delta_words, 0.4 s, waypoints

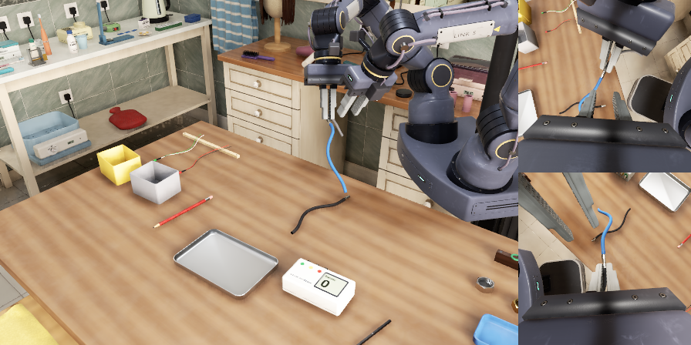R 153 489 1084, -2 89 -45, -99 -7 -10, 6. L 192 450 1019, -32 88 35, 87 13 47, 30. Camera 668, -2 51 86, 100 3 0

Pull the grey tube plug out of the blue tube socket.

R right 3 up 3 away 8 ccw 14 tipleft 1 close 6 L left 10 down 1 away 28 tipnear 3 cw 8 tipleft 3
